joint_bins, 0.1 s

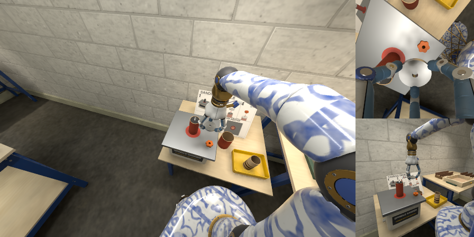R joints -18 12 30 100 -6 70 -155, 358 288 345, 0 0 -100, -91 -42 0, 50, tips 0 -32 146, 29 17 146, -29 17 146. Torso joints 510. Base. Camera -1 199 809, 49 40 -78, 63 -78 0

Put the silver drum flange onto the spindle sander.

120 139 130 114 122 133 134 63 128 128 128 128 128 128 128 128 128 128 128 128 128
